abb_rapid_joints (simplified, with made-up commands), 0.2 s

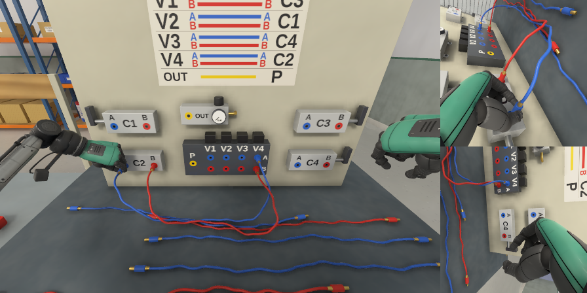R joints 72 95 -40 136 74 -71 -5, 431 -336 301, 37 -49 -79, 80 60 0, 11, tips 15 29 125, 16 65 125, 6 44 74, -10 40 66, -21 39 59. L joints 66 42 -32 54 90 -78 -105, 662 343 137, 54 -1 -84, 1 100 0, 1, tips 15 -36 124, 16 -60 126, 7 -45 62, -10 -43 55, -22 -42 50. Torso joints 268. Base. Head 0 22. Camera 139 0 500, 89 0 -46, 0 -100 0
T_ROB_R: MoveAbsJ [71.7,94.7,-39.5,135.6,74.4,-71.1,-4.6], v10, fine, tool0;
T_ROB_R: g_MoveTo 10.6;
T_ROB_R: Set_thumb [15.1,28.9,124.5];
T_ROB_R: Set_index [15.6,65.2,125.2];
T_ROB_R: Set_middle [6.1,43.8,74.3];
T_ROB_R: Set_ring [-9.6,40.5,65.8];
T_ROB_R: Set_little [-21.0,39.3,59.4];
T_ROB_L: MoveAbsJ [66.5,41.9,-32.5,54.3,90.4,-78.1,-104.8], v10, fine, tool0;
T_ROB_L: g_MoveTo 1.3;
T_ROB_L: Set_thumb [14.7,-36.2,124.3];
T_ROB_L: Set_index [15.7,-60.1,125.7];
T_ROB_L: Set_middle [6.7,-45.0,62.0];
T_ROB_L: Set_ring [-10.3,-43.4,55.2];
T_ROB_L: Set_little [-22.1,-41.9,50.3];
Set_torso [267.8];
Set_base [0.0,0.0,0.0];
Set_head [0.1,22.0];

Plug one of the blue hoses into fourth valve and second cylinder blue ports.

T_ROB_R: Set_thumb [15.0,29.0,124.5];
T_ROB_R: Set_index [14.9,65.2,125.4];
T_ROB_R: Set_middle [6.1,43.7,74.3];
T_ROB_R: Set_ring [-9.6,40.5,65.7];
T_ROB_R: Set_little [-21.6,39.3,59.5];
T_ROB_L: MoveAbsJ [68.2,40.5,-32.8,51.2,90.1,-78.7,-106.4], v80, fine, tool0;
T_ROB_L: g_MoveTo 0.0;
T_ROB_L: Set_thumb [16.3,-53.1,118.0];
T_ROB_L: Set_index [18.6,-42.6,119.4];
T_ROB_L: Set_middle [6.6,-45.1,62.9];
T_ROB_L: Set_ring [-10.7,-43.0,55.8];
T_ROB_L: Set_little [-21.8,-41.9,50.2];
Set_base [-0.2,0.0,0.0];
